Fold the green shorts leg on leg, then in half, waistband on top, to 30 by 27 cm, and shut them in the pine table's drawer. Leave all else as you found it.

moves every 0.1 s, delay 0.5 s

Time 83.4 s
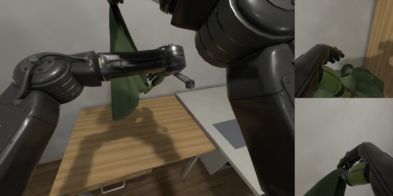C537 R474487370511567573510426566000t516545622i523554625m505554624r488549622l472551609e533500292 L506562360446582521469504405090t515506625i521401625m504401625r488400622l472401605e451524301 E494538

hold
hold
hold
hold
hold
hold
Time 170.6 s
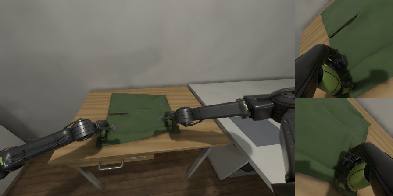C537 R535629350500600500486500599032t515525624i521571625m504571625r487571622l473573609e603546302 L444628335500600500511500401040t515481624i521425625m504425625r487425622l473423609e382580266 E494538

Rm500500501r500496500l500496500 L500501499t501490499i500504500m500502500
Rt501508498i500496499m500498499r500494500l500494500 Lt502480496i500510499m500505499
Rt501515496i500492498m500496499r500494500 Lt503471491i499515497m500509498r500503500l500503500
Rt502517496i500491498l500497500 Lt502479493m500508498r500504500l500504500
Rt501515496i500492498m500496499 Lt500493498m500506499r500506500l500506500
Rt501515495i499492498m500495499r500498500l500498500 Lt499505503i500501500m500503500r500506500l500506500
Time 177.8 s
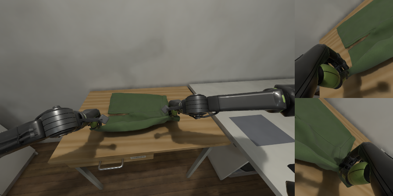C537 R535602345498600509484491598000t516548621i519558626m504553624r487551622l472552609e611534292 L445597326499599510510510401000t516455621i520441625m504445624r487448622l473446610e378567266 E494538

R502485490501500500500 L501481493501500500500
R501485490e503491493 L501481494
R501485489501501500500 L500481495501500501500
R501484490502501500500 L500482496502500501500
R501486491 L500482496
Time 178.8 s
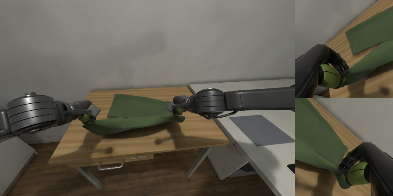C537 R537588335498599514485486598000t516548621i519558626m504553624r487551622l472552609e615529285 L446579320499599514511514402000t516455621i520441625m504445624r487448622l473446610e379559268 E494538

R501491494501500500500 L500488498
R501492495 L500490498501500500500r500501500
L500494498l500501500
R500497498 L500497498
hold
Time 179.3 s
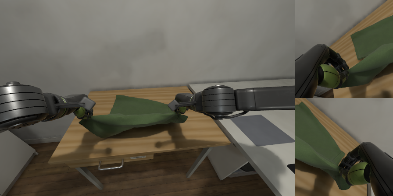C537 R537581332498599516486484598000t516548621i519558626m504553624r487551622l472552609e616527283 L446571319499599516511517402000t516455621i520441625m504445624r487448622l473446610e379555270 E494538

L500499499
hold
hold
hold
hold
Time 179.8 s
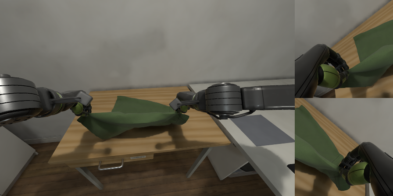C537 R537579330498599517486483598000t516547621i519558626m504553624r487551622l472552609e617526282 L446568318499598517511517402000t516455621i520441625m504446624r487448622l473446610e379554270 E494538

hold
hold
hold
hold
hold
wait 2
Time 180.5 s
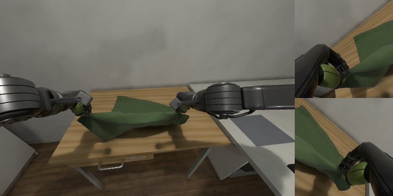C537 R537579330498599517486483598000t516547621i519558626m504553624r487551622l472552609e617526282 L446568318499598517511517402000t516455621i520441625m504446624r487448622l473447610e379554270 E494538

hold
hold
R500500495498501500500 L501499495498501500500e499494497
R501501492496501500500 L501499491496502500500e498490495
R501501489495501499500 L501499487494502500500e497490495
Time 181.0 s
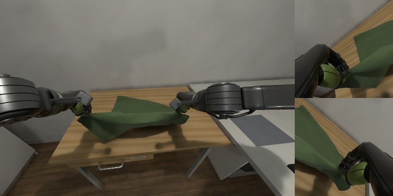C537 R537579330498599517486483598000t516548621i519558626m504553624r487551622l472552609e617526282 L446568318499598517511517402000t516455621i520441625m504446624r487448622l473447610e379554270 E494538

R501501488494501499500 L502499485493502500500e499492498
R501501487493501499500 L502499484492502500500e501493500
R502503486492501499500 L502500484491502500500e498491497
R502503485491501499500 L502500482490503499500e497488493
R502503484491501499500 L502499481490503499500
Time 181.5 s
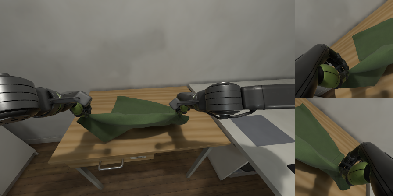C537 R537579329498599514487486598000t516548621i519558626m504553624r487551622l472552609e617526282 L446568317499599514509515401000t516455621i520441625m504446624r487448622l473447610e379552269 E494538

R501503484491501499500 L502499480489503500500
R501504484491502499500 L502500481489503500500e500492498
R502504485491502499500 L502500482490503499500e499491495
R502503486491501499500 L502500482491502499500e500492496
R502502487492501499500 L502500483491502500500
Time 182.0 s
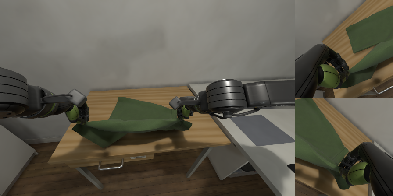C537 R538582321500600499489501599000t516548621i519558626m504553624r487551622l472552609e616525282 L447568307500600497504497400000t516455621i520441625m504446624r487448622l473447610e378546267 E494538

R501502488493501499500 L502500485492502500500
R501502489494501500500e499497499 L502499488493502500500
R501502491495501500500 L501499490495502500500
L500499493497501500500
hold
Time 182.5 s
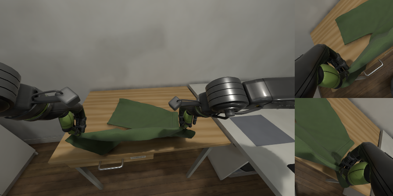C537 R539584313501598482492518598000t516548621i519558626m504553624r487551622l472552609e616524282 L448569297500598479500479402000t516455621i520441625m504446624r487448622l473447610e378543266 E494538

R500499499 L500499499
hold
hold
hold
hold
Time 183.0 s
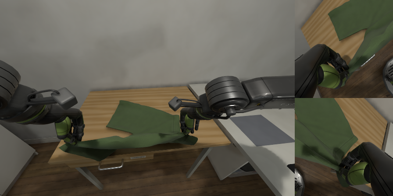C537 R539585308502597474494526596000t516548621i519558626m504553624r487551622l472552609e615523282 L449569291499595470497470405000t516455621i520441625m504446624r487448622l473447610e378542266 E494538

hold
hold
hold
hold
B502500500
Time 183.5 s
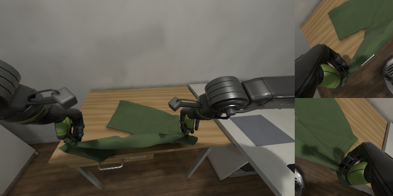C537 R539585308502597474494526596000t516548621i519558626m504553624r487551622l472552609e615523282 L449569291499595470497470405000t516455621i520441625m504446624r487448622l473447610e378542266 E494538

B512498500
B527494500
R501501504499500500500 B538492500
B539492500
B532494500
B518496500
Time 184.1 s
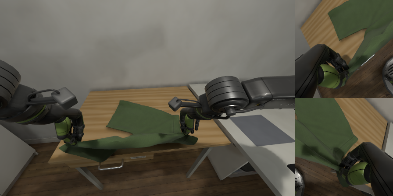C537 R539585309502597475494525597000t516548621i519558626m504553624r487551622l472552609e616524284 L449569291499595470497470405000t516455621i520441625m504446624r487448622l473447610e378543268 E494538

hold
hold
hold
R499500503
hold
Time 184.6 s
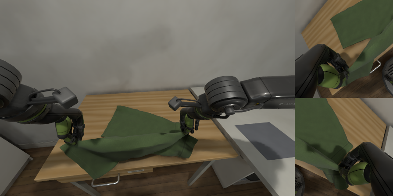C538 R539586308501596473494527596000t516548621i519558626m504553624r487551622l472552609e615523279 L449570291499595469497469405000t516455621i520441625m504446624r487448622l473447610e378542264 E494538

hold
hold
hold
hold
hold
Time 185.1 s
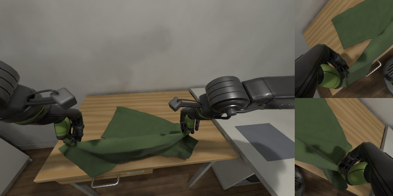C537 R539585309502597474494526596000t516548621i519558626m504553624r487551622l472552609e616524283 L449569292499595470497470405000t516455621i520441625m504446624r487448622l473447610e378543267 E494538

R499499503501501500500 L500496507501501500500e500496499
R499499506502503500500 L501494514502502500500e501491499
R499500508503503500500 L501492518503502500500
R499500508503504500500 L501492519504502500500
R499500509504504500500 L501493521504502499500
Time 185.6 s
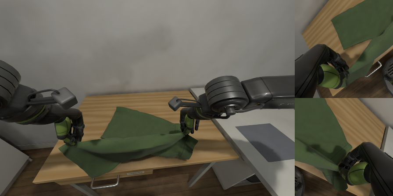C537 R539585308502597474494526596000t516548621i519558626m504553624r487551622l472552609e615523282 L449569291499595470497470405000t516455621i520441625m504446624r487448622l473447610e378542266 E494538

R499499510504504500500 L501494522505503499500
R499500510504504500500 L501494524505503500500
R500501511503505500500 L502495525505503500500
R501502512503504500500 L502496526505503499500
R502504513502504500500 L502497528506503499500
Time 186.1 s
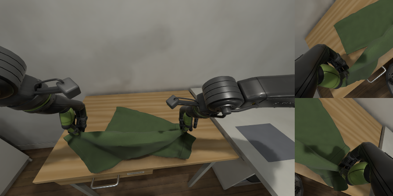C537 R538585312500598478499522598000t516548621i519558626m504553624r487551622l472552609e614523284 L449566300498597474494474404000t516455621i520441625m504446624r487448622l473447610e379540268 E494538

R502506514502504500500 L502499529506503499500
R501507515502504500500 L502501530505504500500
R501508514502504500500 L502504531505504500500
R502509514502504500500 L503508532505503499500i500518493
R502510515503504499500e495501507 L503512532505503499500
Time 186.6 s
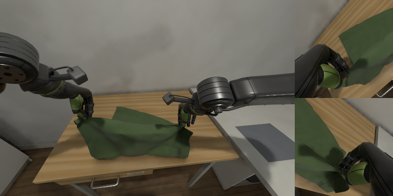C537 R538587319499599484506516599000t516548621i519558626m504553624r487551622l472552609e612523286 L450564314498598483488483402000t516455621i520441625m504446624r487448622l473447610e382542272 E494538

R502511515503504499500e494501507 L503514533505504499500
R501511514502504500500e495503507 L503517533505504499500t503478489
R501511514501503500500 L503519532505504499500
R502511514501503500500 L503519530504504499500
R502512514501503500500 L502519529503503499500
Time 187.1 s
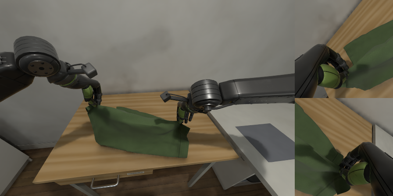C537 R539592327498599487514513598000t516548621i519558626m504553624r487551622l472552609e610525290 L451567332499600491482491402000t516455621i520441625m504446624r487448622l473447610e385546277 E494538

R501513513500503500500 L503520528503502499500
R501513512500503500500 L503522527502502500500
R501513511500503500500 L502524525501502500500
R501513511 L502525524500502500500
R501513511501502500500 L502525523501502500500
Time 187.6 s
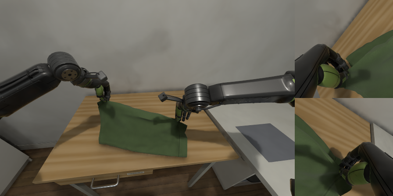C537 R540598336498599490520510597000t516548621i519558626m504553624r487551622l472552609e607527294 L453577350500600498474498403000t516455622i519441625m504446624r487448622l473447610e389552282 E494538

R501513511501503500500 L502525521501502500500
R501512510500503500500 L501525520501502500500
R501511509500502500500 L501524519500502500500
R501511508500502501500 L502523517
R501511507499502501500 L502521515499501501500
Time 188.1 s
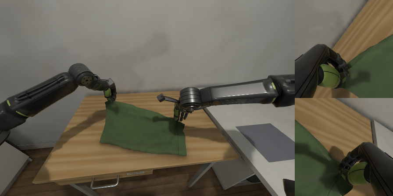C537 R541605342498599490524511596000t516548621i519558626m504553624r487551622l472552609e605530297 L454588363500600500471500404000t516455622i519441625m504446624r487448622l473447610e394557287 E494538

R501510507499502500500 L501521514498502501500
R501510506499502500500 L501520513498502501500
R501509505499502500500 L501518511498501501500e514504507
R500508504499502501500 L501517509498501501500e514504507
R500508504 L501515509e513503507
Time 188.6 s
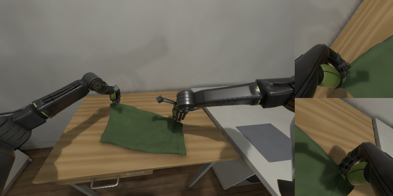C537 R541613348496599489529511595000t516548621i519558626m504553624r487551622l472552609e602535301 L455603376500600499467499405000t516455622i519441625m504446624r487448622l473447610e402565292 E494538

R500507503500501500500 L501514507499501500500e513505507
R500503502 L500506504
R500500500
hold
hold
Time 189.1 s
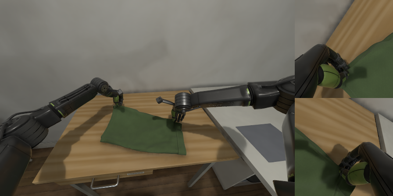C537 R541618351496599487532513594000t516548621i519558626m504553624r487551622l472552609e600537302 L456613382498600495465494407000t516455622i519441625m504446624r487448622l473447610e408567296 E494538

hold
hold
R500501501499500500500 L500503502499500501500
R500503504498500501500 L500506505497500502500
R500505506498500501500 L501508506496500502500
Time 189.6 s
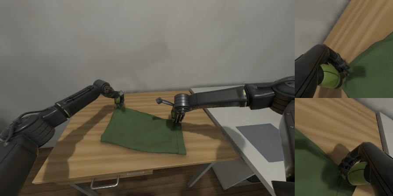C537 R542620352495599487532514594000t516548621i519558626m504553624r487551622l472552609e599538303 L456617384498600494464493407000t516455622i519441625m504446624r487448622l473447610e411568297 E494538

R501507506498500501500 L501509508495500502500
R501508506498500501500e494501504 L501510509495500502500
R500507506498500501500e494501504 L501510509495500502500
R500505506498500501500e495504504 L501508507496500502500
R500504504 L501506505497500501500
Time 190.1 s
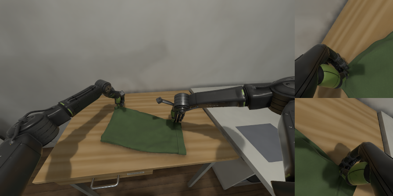C537 R542622354495599485532516593000t516548621i519558626m504553624r487551622l472552609e599539304 L456620386496599490464489407000t516455622i519441625m504446624r487448622l473447610e416568299 E494538

R500502501499500500500 L500503502
hold
R499499499
hold
hold
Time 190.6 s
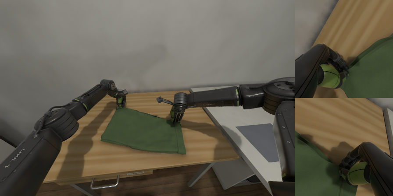C537 R542626357493598481532520593000t516548621i519558626m504553624r487551622l472552609e597541305 L457625390493598481465480409000t516455622i519441625m504446624r487449622l473447610e432568304 E494538

hold
Rt502518491i500482493m500496498l500501500 Lt503480491i501517494
R500498499t501507497i501489496m500499499r500503500l500503500 Lt501491497i501511497m500502499r500498500l499498500
R500498500t499492502i502498499m500505501r500508500l500507500 Lt499506501i501502499m500496500r500493500l500495500
Rt499487503i502501499m500507501l501506500 L500497499t498511502i499499499m500494501
R499498500t498485503i500501499m500507501r500507500l500506500 Lt498512502m500494501r500494500l500494500
Rt499489502r500503500l500504500 Lt499508502l500495500
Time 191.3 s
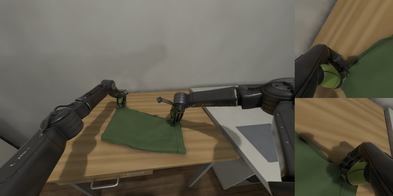C537 R542627357493598480532521592000t516548621i519558626m504553624r487551622l472552609e596541306 L457626390493598481465480409000t516455622i520441626m504446624r487449622l473447610e433568304 E494538

Rt500496500m500501500 Lt500502501r500498500
Rt500501500 Lm500501500
Rt500499500i500503500m500502500r500503500l500503500 Lt500501500i500497500m500498500r500497500l500497500
Rl500503500
R500498500
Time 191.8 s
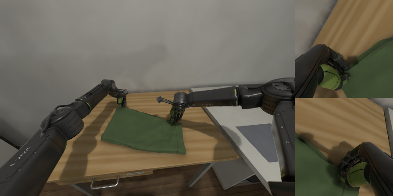C537 R542626358493598480532521592010t515535624i521559625m504560625r487559622l473560609e596541306 L457625391493598481465480409010t515466624i521441625m504440625r487441622l473440609e433567304 E494538

hold
Rt500497500i500503500m500502500r500503500l500503500 L499498499t500503500i500498500m500497500r500497500l500497500
hold
Ri500502500m500502500
hold
Rt500497500i500503500m500503500r500503500l500503500 Lt500503500i500497500m500497500r500497500l500498500
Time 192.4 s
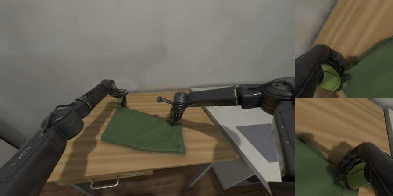C537 R542626358493598480532521592016t515531624i521562625m504562625r487563622l473564609e596541306 L457625391493598481465480409015t515468625i521438625m504438625r487438622l473435610e433567304 E494538

R499498500
Ri500502500r500502500 L499498498m500498500
hold
R500493499501500500500t501498500i500502500m500503500r500502500l500502500 L500493499t500503500i500497500m500498500r500498500l499497500
R500484500503498499500 L500485499502502499500
R500478501504496498500t500496500i500504500m500504500r500504500l500504500 L500479500504503499500t500505500i500495500m500496500r500496500l500495500
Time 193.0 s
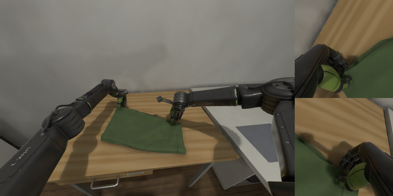C537 R542626358493598480532521592024t515527624i521566625m504566625r487567622l473569609e596541306 L457625391493598481465480409023t515472625i521435625m504434625r487433622l473432610e434567305 E494538

R499476501505496498500m500503500 L498477500505502498500
R499476501505496499500t500495500i500505500m500504500r500505500l500505500 L499477500505502498500t501505500i500496500m500495500r500495500l500496500
R499476501504496499500 L499477500504502498500
R500482501503497499500 L500482500503502498500
R500491500m500501500
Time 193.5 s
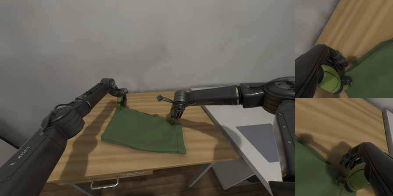C537 R542622358494598483530518594030t515525624i521569625m504570625r487570622l473571609e597538304 L457621391493598483463482409030t514475625i521431625m504431625r487430622l472428610e431566304 E494538

hold
hold
hold
B500496500
B500485499
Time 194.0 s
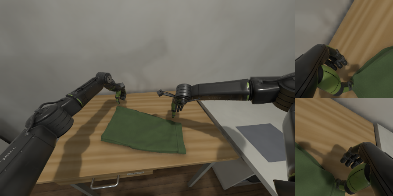C537 R542611360497599490524511596040t515520624i521574625m504574625r487575622l473577609e599534302 L457611393496599490459490409040t515481625i521426625m504426625r487425622l472424610e425563303 E494538

B500472498
B501465497
B501469497
L501498499 B500482498
hold
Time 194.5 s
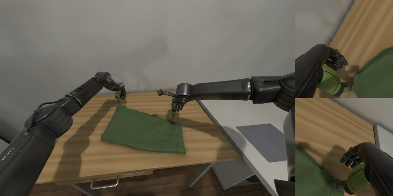C537 R543611360498599490524511596040t515519624i521575625m504574625r487575622l473577609e602534302 L457611393496599490459490409040t515481625i521426625m504425625r487425622l472424610e428563304 E494538

hold
hold
hold
hold
hold
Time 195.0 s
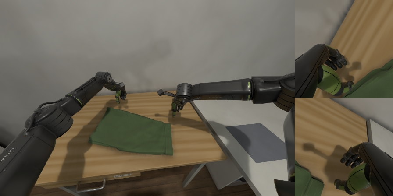C538 R541612360496599489524511596040t515519624i521575625m504574625r487575622l473577609e596534302 L456611392495599490459489409040t515481625i521426625m504425625r487425622l472424610e422563303 E494538

hold
hold
R498498493501497500500 L504497494500502500500
R499498487502493500500 L512495490500504500500
R500498482502491500500 L517493488500505500500
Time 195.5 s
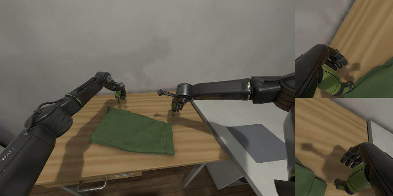C537 R542611360497599490524511596040t515519624i521575625m504574625r487575622l473577609e600534302 L457611393496599490459490409040t515481625i521426625m504425625r487425622l472424610e426563303 E494538

R500498480502490500500 L518493487500505500500
R499498478502489500500 L519493485500506500500
R498499477503488500500 L521494484500507500500
R498499476503486500500 L523494484500507499500
R498499475503485500500 L524495483500507499500
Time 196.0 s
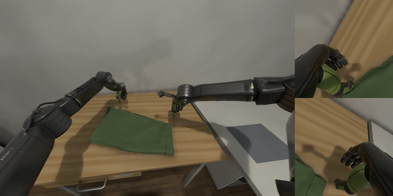C537 R542611357498600491518509598040t515519624i521575625m504574625r487575622l473577609e603534299 L460610390496599491456490411040t515481625i521426625m504425625r487425622l472424610e424563303 E494538

R498498475503485500500 L526495482500508500500
R497499474503485500500 L527495482500509500500
R498499475503484500500e518512483 L529496481500509500500
R498499475504483501500 L529497481500509500500e506498502
R498499476504483501500 L530497481499509500500
